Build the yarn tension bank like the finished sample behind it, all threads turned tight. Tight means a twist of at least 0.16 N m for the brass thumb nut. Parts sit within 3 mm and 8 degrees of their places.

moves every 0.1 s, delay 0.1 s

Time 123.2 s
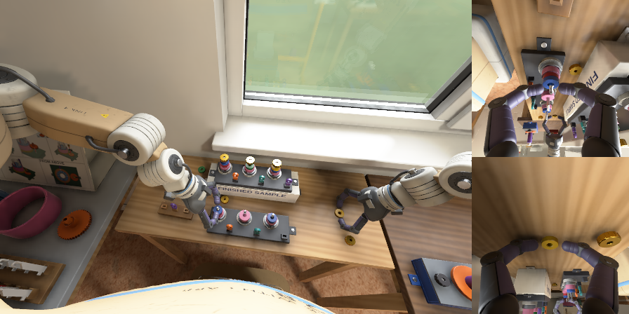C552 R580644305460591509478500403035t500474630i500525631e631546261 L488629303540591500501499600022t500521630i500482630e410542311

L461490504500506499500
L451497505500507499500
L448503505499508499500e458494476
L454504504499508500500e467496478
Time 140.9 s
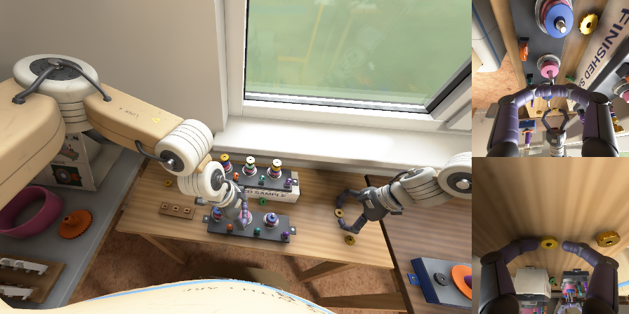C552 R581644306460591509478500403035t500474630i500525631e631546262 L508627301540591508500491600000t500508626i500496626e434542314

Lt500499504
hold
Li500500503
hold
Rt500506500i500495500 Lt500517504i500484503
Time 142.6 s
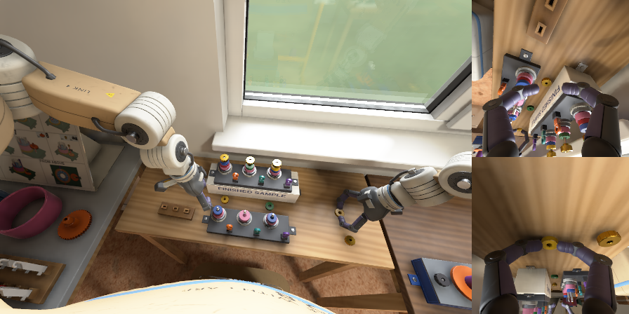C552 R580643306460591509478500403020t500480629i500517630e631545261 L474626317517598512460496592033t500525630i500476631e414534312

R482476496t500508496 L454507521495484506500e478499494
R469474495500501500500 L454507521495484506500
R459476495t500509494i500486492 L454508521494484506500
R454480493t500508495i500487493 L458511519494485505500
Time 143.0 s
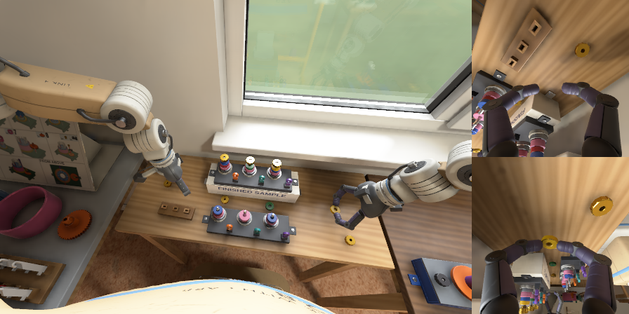C552 R571634304461591510477500403020t500480630i500517630e631542261 L457629326507599507442498582033t500525630i500476631e406533310

R451480493500501500500 L464514517495487504500
R452482492e479493527 L474516511496489504500
R453482492499501500500 L486514506498493503500
R452482492 L495509502499496502500
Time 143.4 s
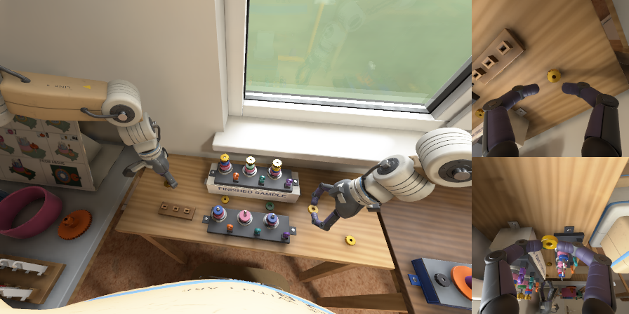C552 R549626301461592510475500403020t500480630i500517630e622539274 L443637332501600500428501569033t500525630i500476631e403538309

R452484492500501501500 L499503500
R457489493 L500500498
R463495494
R474502495500501500500
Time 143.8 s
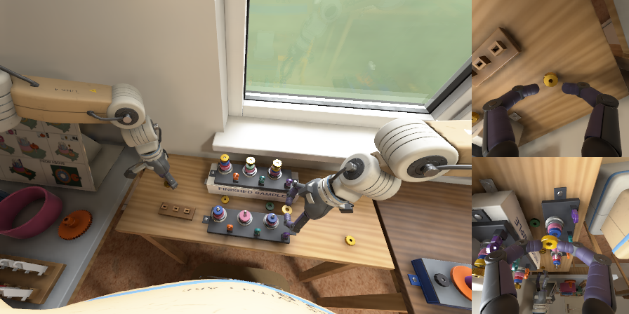C552 R531621299461591510474500403020t500480630i500517630e609539285 L442638332500600500427500568033t500525630i500476631e404538309

R485506497
R495506498
L501498499
R501500499
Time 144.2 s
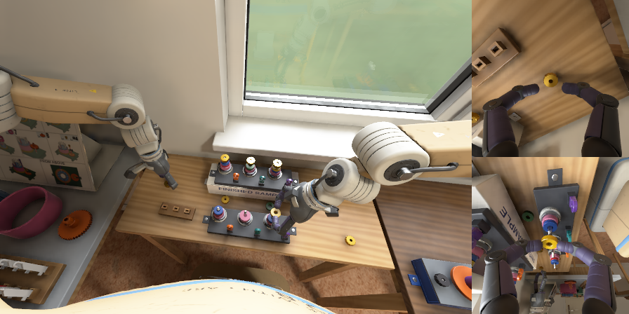C552 R526624298461591511474500404020t500480630i500517630e605541287 L443638332500600500427500568033t500525630i500476631e404538309

hold
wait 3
L501498499
hold
R501499499
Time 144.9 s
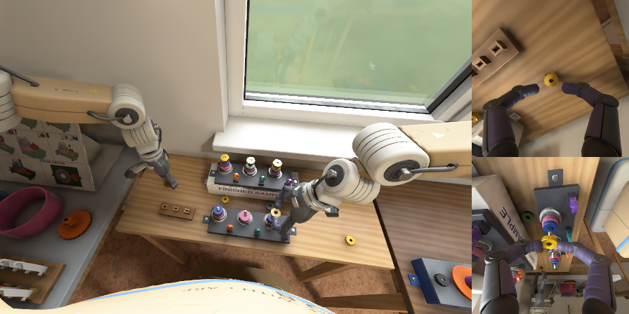C552 R527624298461591511474500404020t500480630i500517630e605541287 L443638332500600500427500568033t500525630i500476631e404538309

hold
hold
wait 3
R500502498 L500506498
R500507498 L499512498
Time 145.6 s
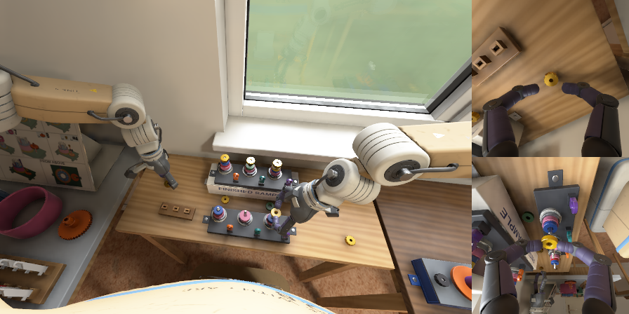C552 R527624298461591511474500404020t500480630i500517630e605542287 L443638332500600500427500568033t500525630i500476631e404539309

R500511498 L499512499501500499500
R501512499 L500509499
R501512499t500511494i500485492 L500505499
R501509499t500513493i500482490
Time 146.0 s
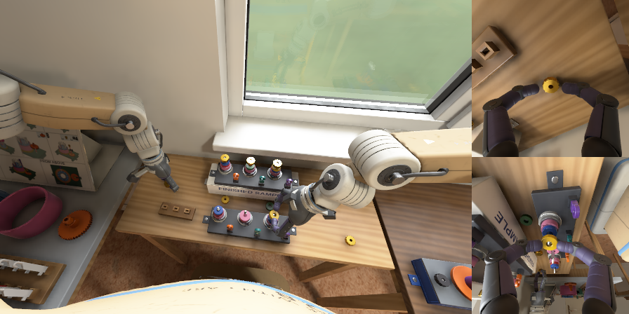C552 R527628298461591511474500404020t500480630i500517630e605545287 L443643332501600500427500568033t500525630i500476631e404542309

R502505498t500514491i500479487
R502503498t500516490i500476485
Rt500518489i500474483
Rt500518488i500473482
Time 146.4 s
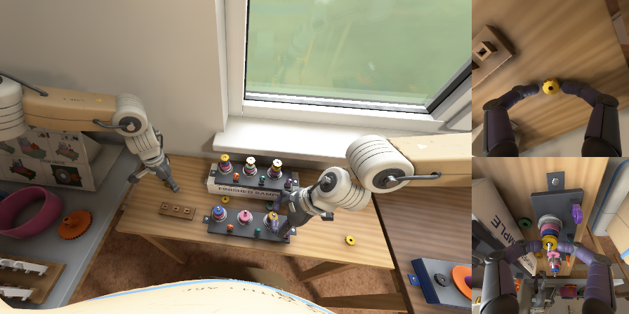C552 R526630298460591511473500404020t500481630i500517630e605546286 L443644332501600500427500568033t500525630i500476631e405542309

Rt500514491i500478487
R502502498t500505498i500492497
R502500498t500499500i500501500
R502496498t500497500i500503500e499495501
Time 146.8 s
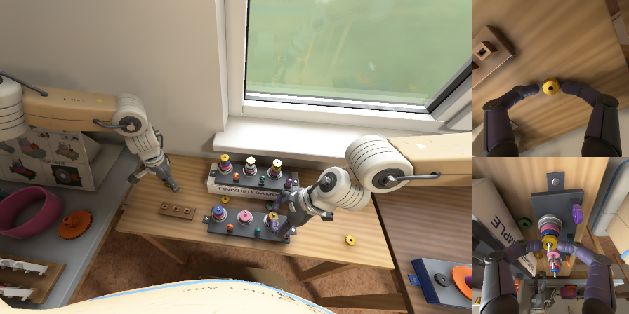C552 R527631298461591511473500404020t500480630i500517630e605547286 L443644332501600500427500568033t500525630i500476631e405542309

R501490499500498499500t500494500i500506500e498488503
R500486499499492496500t500493500i500508500
R500485500499486493500t500496500
R499485500499483492500
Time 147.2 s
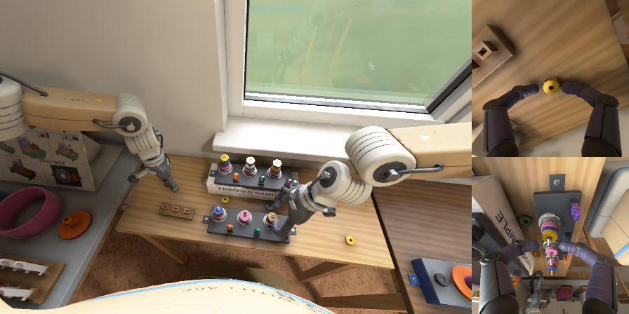C552 R527627298464593507481500402032t500474630i500523630e603542288 L442644332501600500427500568033t500525630i500476631e404542309

R499485500499482492500
R499485500500482492500
R499485500501483492500
R499485500501483492500
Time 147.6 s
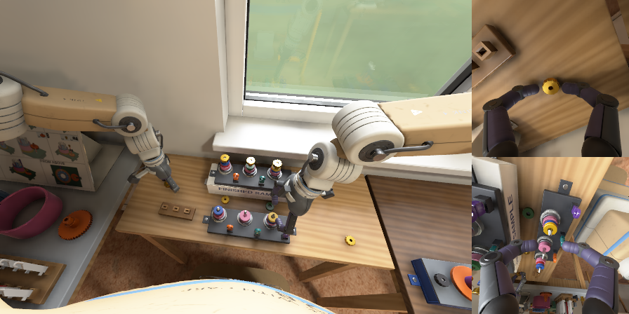C552 R527621298474597498507500400035t500474630i500525630e595534292 L443644332501600500427500568033t500525630i500476631e404542309

R500486501501483491500
R500489503502483492500
R500493506503483492500
R501500508503482492500
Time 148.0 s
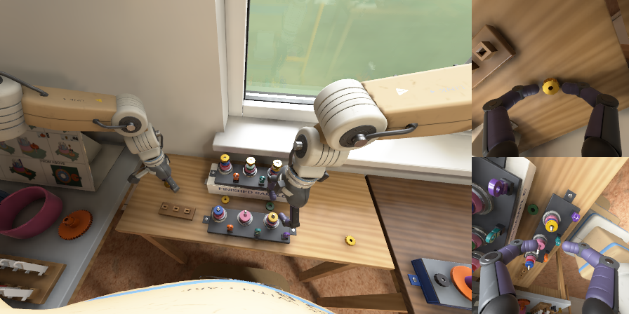C552 R527616300487599496532500405035t500474630i500526630e586526294 L443644332501600500427500568033t500525630i500476631e405542309

R501506508503482493500
R501509507504483493500
R501509505505483493500
R501510504506483493500
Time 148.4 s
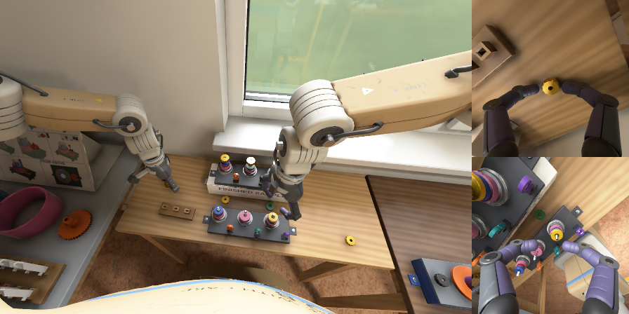C552 R527619303499600499556500417035t500474630i500526630e576524295 L443644332501600500427500568033t500525630i500476631e405542309

R501511505506483494500
R501511504506483495500
R501511504506483495500e482500499
R500510504507483495500e483500499
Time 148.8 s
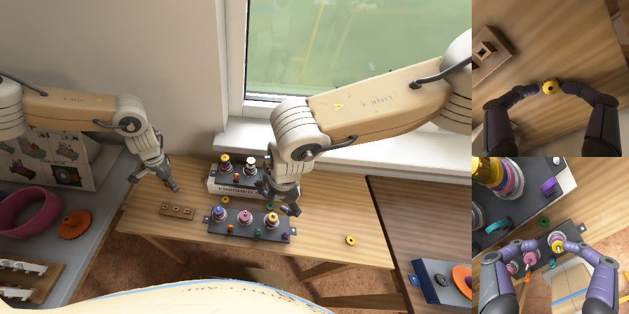C552 R528624306507599508575500434035t500474630i500526630e568525295 L443644332501600500427500568033t500525630i500476631e405542309

R501510504507483495500
R501511504507482496500
R502511504508482497500e496512501
R502511504508483497500e500517502
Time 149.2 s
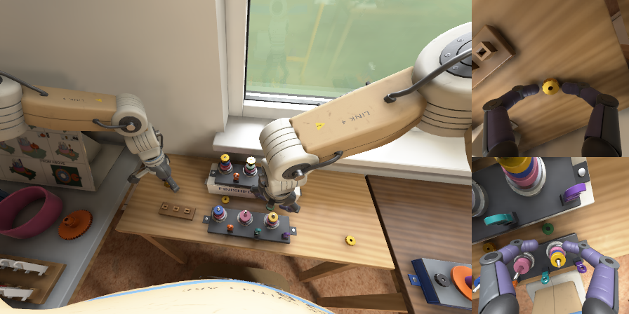C552 R528630309510598520590500456035t500474630i500526630e562526295 L443644332501600500427500568033t500525630i500476631e405542309

R502510503508483497500e499514502
R501511504508483498500e504516502
R501510503508483499500e508518501
R502509503508485499500e507514501
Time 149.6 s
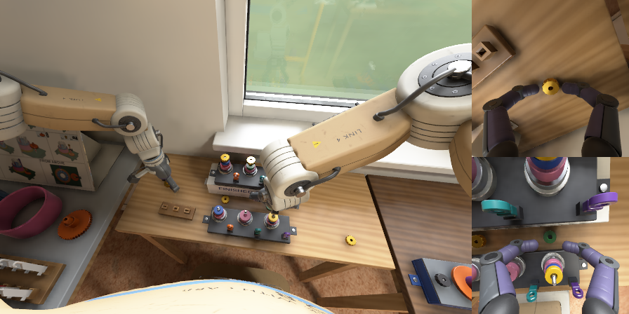C552 R528634311507594533598500479035t500474630i500526630e562532296 L443643332501600500427500568033t500525630i500476631e405542309

R503507503507487499500e503506500
R501504501e503503501
hold
R501499499501500500500
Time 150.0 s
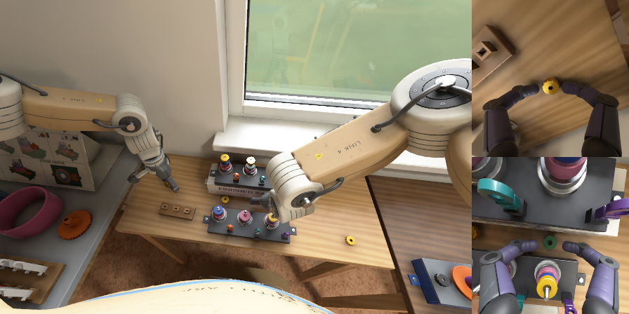C552 R528637312503592540600500494035t500474630i500526630e564536296 L443644332501600500427500568033t500525630i500476631e405542309

hold
hold
hold
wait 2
R500503499
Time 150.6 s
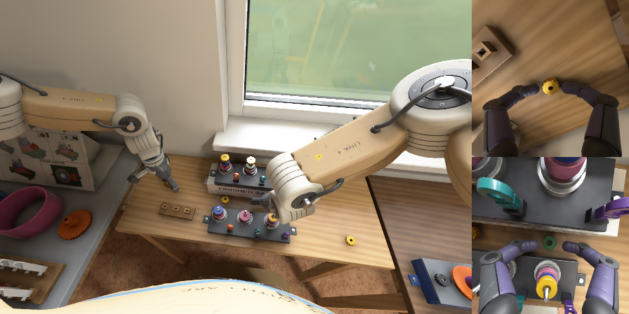C552 R528637312503591541600500494035t500474630i500526630e563536296 L443644332501600500427500568033t500525630i500476631e405542309

R500508499500499501500e507513500
R501512498e510518500
R502513498e507518499
R501510498500500500500
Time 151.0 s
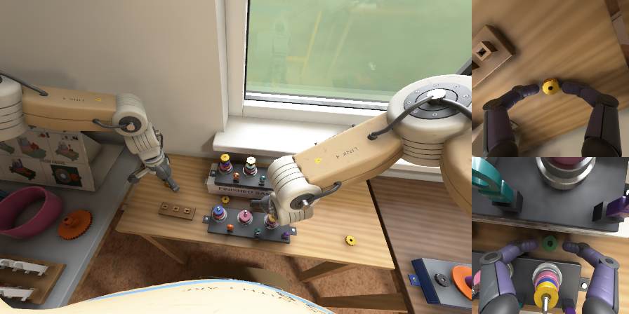C552 R528642312502591541600500495035t500474630i500526630e565541296 L443644332501600500427500568033t500525630i500476631e405542309

R500506499
R500502499
hold
hold
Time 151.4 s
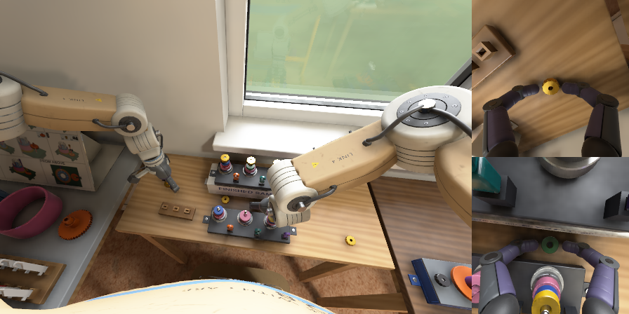C552 R528644312502591541600500495035t500474630i500526630e566544295 L443644332501600500427500568033t500525630i500476631e405542309

hold
R501499499t500507500i500495500
R501500499
hold
Ri500496500
Ri500496501
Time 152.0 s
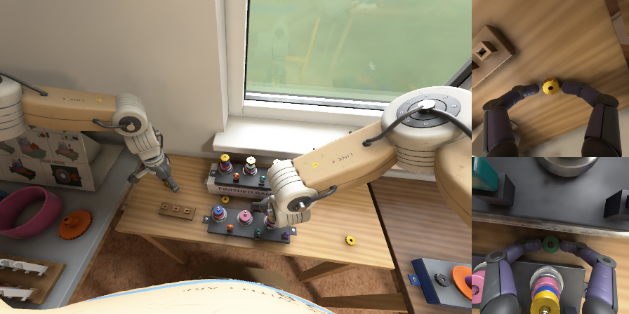C552 R528645312502591541600500495025t500480630i500522630e566544295 L443644332501600500427500568033t500525630i500476631e405542309

Rt500497500i500500501
Rt500504497i500490495
Rt500512493i500480488
Rt500517490i500473482
R500498499t500515492i500477486
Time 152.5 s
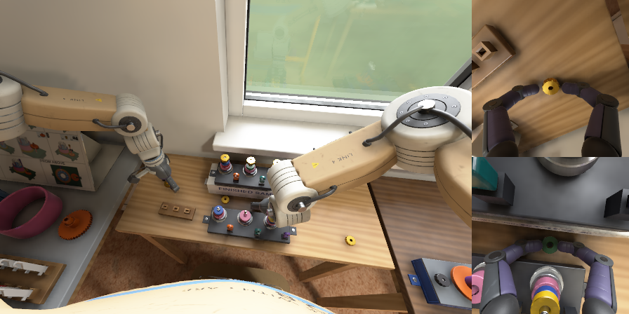C552 R528645312502591541600500495021t500480629i500518629e566544295 L443644332501600500427500568033t500525630i500476631e405542309

R500492499t500514494i500480490
R500485499500499500500t500510496i500485494
R500478498500494500500t500508496i500488495
R498474497500488500500t500508495
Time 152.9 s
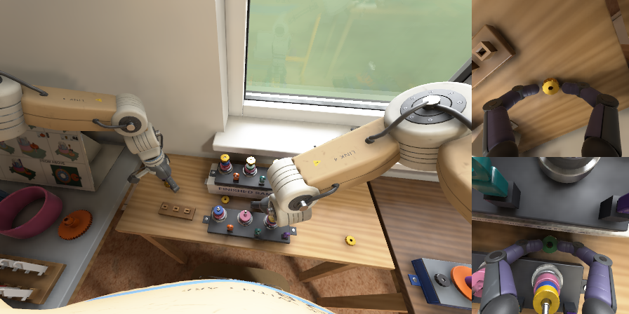C552 R528641312501591541600500497020t500481630i500517630e567540296 L443644332501600500427500568033t500525630i500476631e405542309

R494473495500484500500
R491474494500482500500
R489475493500482500500
R488476492500482500500
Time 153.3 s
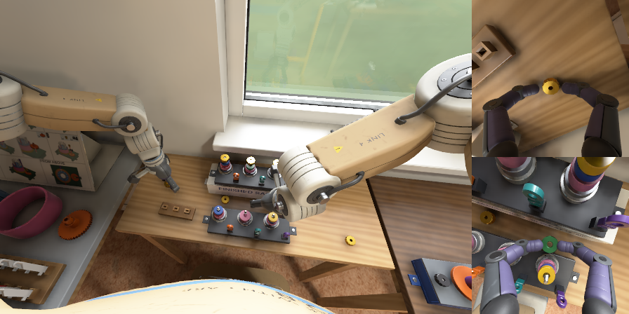C552 R525630310491591540598500521020t500481630i500517630e571531296 L443644332501600500427500568033t500525630i500476631e405542309

R488477491500482500500
R486478491500482501500t500509495i500486493
R486479491500483500500i500487493
R485479491500483500500t500508495
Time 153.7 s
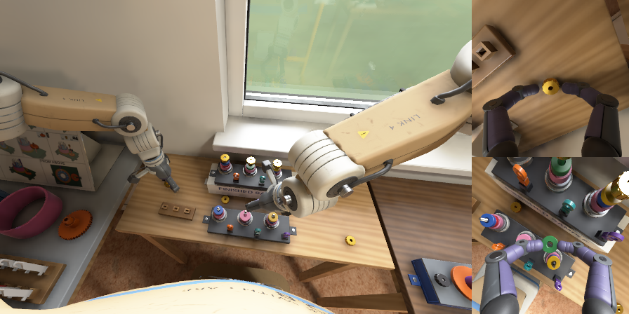C552 R519622307482591537590500543020t500481630i500517630e573525295 L443644332501600500427500568033t500525630i500476631e405542309

R484481490500482500500
R483484490500482500500i500488494
R484494490500483501500
R486507491500483501500
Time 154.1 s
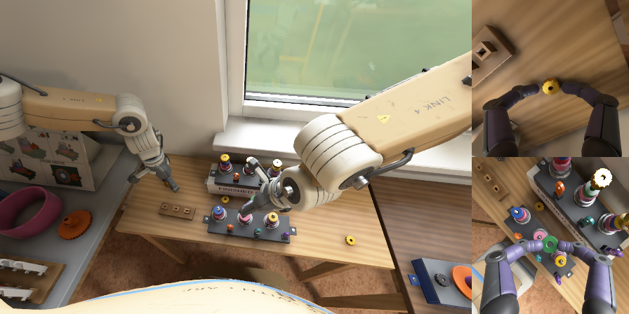C552 R512614304474591531576500565020t500481630i500517630e574520294 L443644332501600500427500568033t500525630i500476631e405542309

R491517494500482500500
R497522498500483500500
R501518499500487501500t500509494i500486493
R502512499500491501500t500511493i500483491
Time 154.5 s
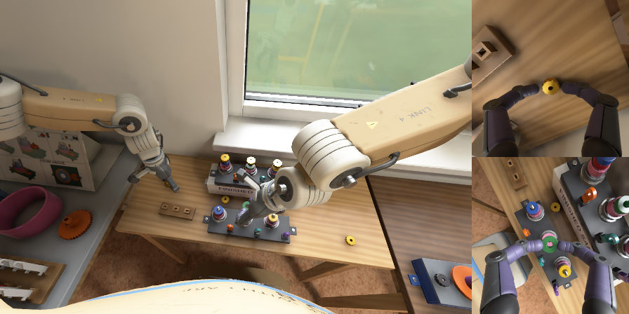C552 R508622301466591523555500583020t500481630i500517630e577529295 L443644332501600500427500568033t500525630i500476631e405542309

R501505499i500484491
Rt500508495i500488494
hold
R501499499500500500500
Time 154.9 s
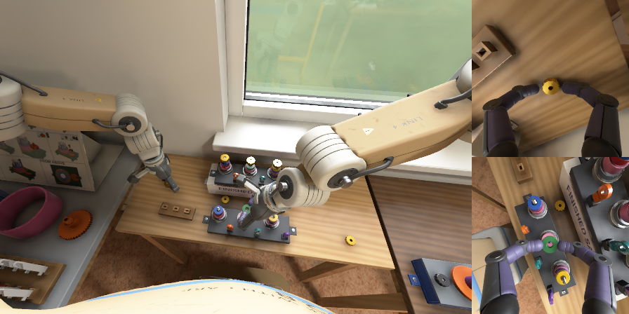C552 R508624301464591520550500586020t500481630i500518630e578530295 L443644332501600500427500568033t500525630i500476631e405542309

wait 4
R499501499e497499500
R498504499
R498506499500500499500
R500508499
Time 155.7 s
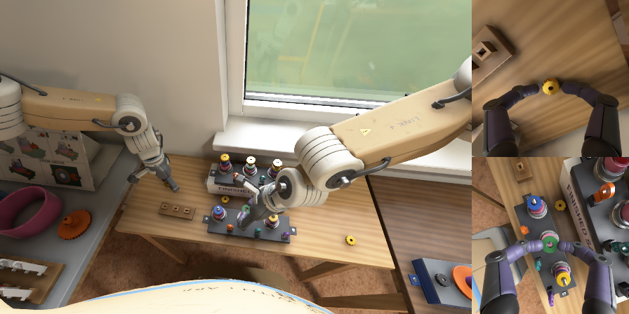C552 R507625301464591520550500586020t500481630i500518630e577530296 L443643332501600500427500568033t500525630i500476631e404542309

R501512499
R501515499
R501512498
R500508499
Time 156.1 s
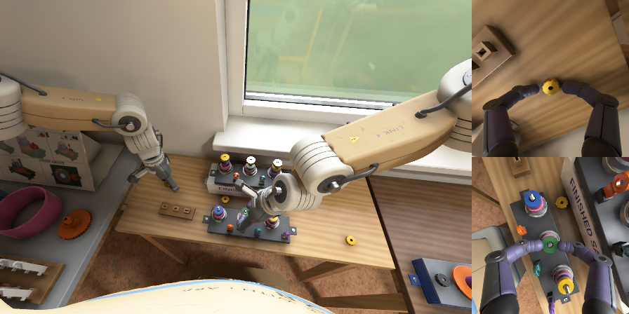C552 R507631301465592520550500586020t500481630i500517630e576535296 L443643332501600500427500568033t500525630i500476631e404542309

hold
hold
hold
Rt500504497i500494497 Lt500497500i500505500
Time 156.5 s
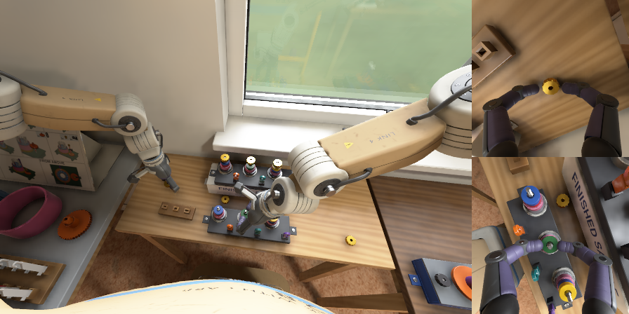C552 R507633301465592520550500586020t500481630i500517630e576536296 L443643332501600500427500568033t500525630i500476631e404542309

R501497499t500499500i500499500 L501499499
R501491498t500498500i500502500 Lt500497500i500505500
R504484498500501499500t500496500i500505500 L501499498t500497500i500505500
R518480497498502497500t500494500i500507500 Lt500497500i500505500
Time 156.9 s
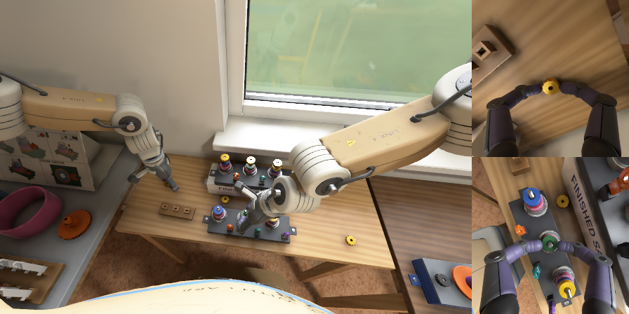C552 R507630301465592520550500586022t500480630i500518630e576535296 L443643332501600500427500568025t500522630i500480631e405542309

R534479494497502495500t500496500 Lt500497500i500505500
R546486492496502494500 Lt500498499i500505498
R553496490496502493500 Lt500491495i500516491
R554504488495502493500 Lt500484490i500525482
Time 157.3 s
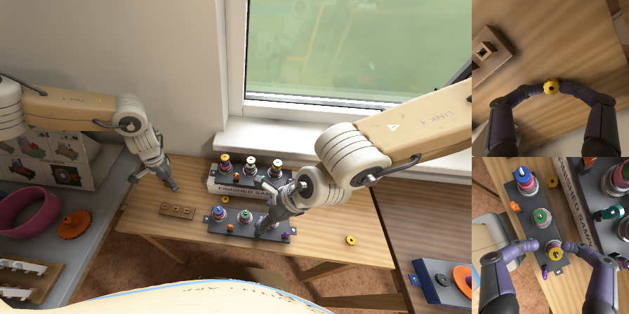C552 R522624299473595517553500585032t500475630i500524630e584527294 L443644332501600500427500568020t500521630i500483631e405542309

R553507487495503493500e530496490 L500497499t500482488i500527480
R553510487495503492500 L500491499t500481489i500528480
R551510488495503493500 L502485498500499500500
R552511487495502493500e536512484 L512479494500494500500t500483491
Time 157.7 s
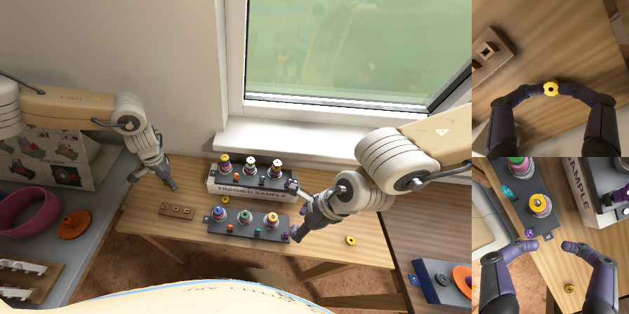C552 R548629293484598511557500582033t500475630i500524630e602525288 L443641332501600500426500568017t500518628i500484630e404540309

R553511487495502493500e536513481 L524476488500488501500
R553511487495503493500e535515478 L534478483500484501500e522491508
R551510488496503493500e533513478 L539483481500483500500
R545509489496502493500e528513479 L541485480500483500500
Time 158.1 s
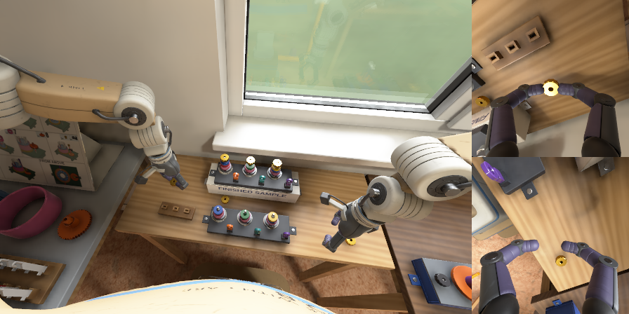C552 R568633288493600505560501580033t500475630i500524630e614530281 L453633327500600501416500553017t500518628i500484630e408538310

R536508491497501495500e519510482 L540487479499483500500
R524504494498501496500e512505489 L540487480499482499500e537491507
R514502496499501497500 L540487480500482499500e538489505
R506500497 L541486480500482500500e541487502
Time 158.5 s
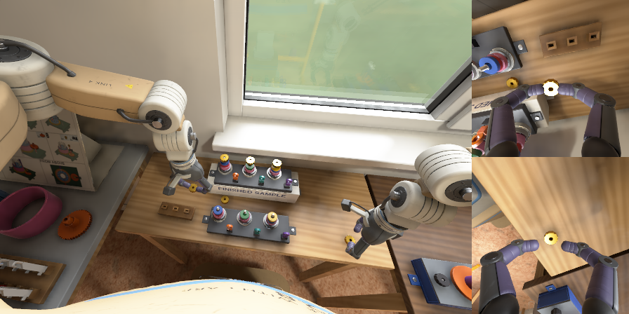C552 R581636285499600500561500579033t500475630i500524630e623534273 L471628318500600500405500530017t500518628i500484630e421535314

R501499499 L539487480500483500500e541487500
L540487479500482499500e541484496
L540487479500482499500e540488494
L540489480499482500500e539495493
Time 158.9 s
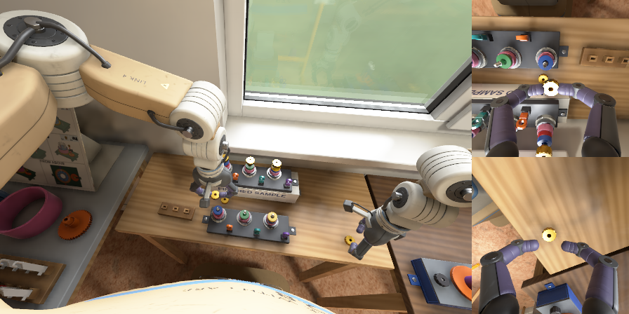C552 R583637285500600500561500579033t500475630i500524630e623534272 L488623310500600501400500505017t500518628i500484630e439529313

L539490481499483499500t500483491i500529479e540493488
L534497482500485499500e534495489
L527502485500488499500
L515506491500492499500
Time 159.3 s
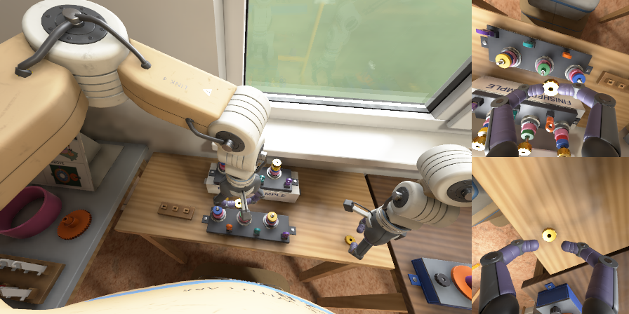C552 R582636285500600500561500579033t500475630i500524630e623534272 L505620302500600500402500479017t500518628i500484630e458526308

L506507496500495499500
L501505499
L500501499500499500500
L499499499
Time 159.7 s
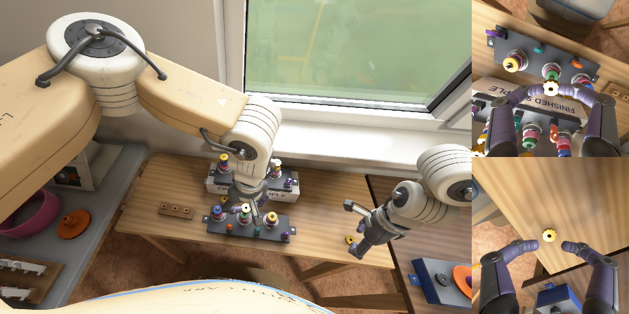C552 R582636285500600500561500579033t500475630i500524630e623534272 L507623301500600500403500475017t500518628i500484630e460528308

hold
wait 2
R498498499 L498499499
L497499499
R498498500
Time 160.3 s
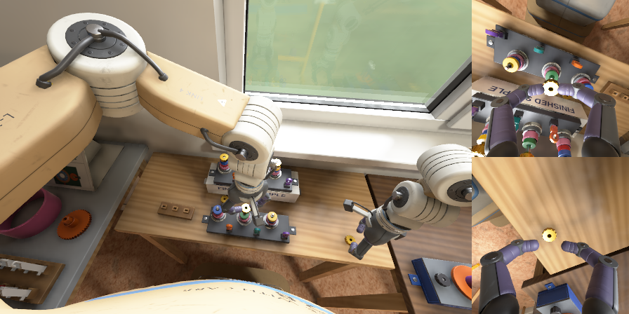C552 R582636285500600500561500579033t500475630i500524630e623534272 L507623301500600500403500475017t500518628i500484630e460529308

hold
hold
hold
Lt500483492i500529478
hold
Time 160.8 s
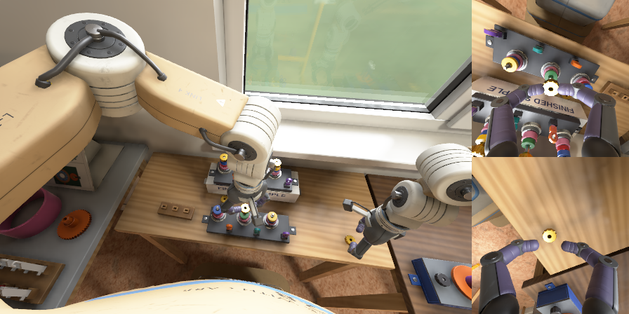C552 R582636285500600500561500579033t500475630i500524630e623534273 L507623301500600500403500475017t500518629i500484630e459529308

hold
R499503499 L500501499
R498507499 L502503498
R498511499499500500500 L502505498501500500500
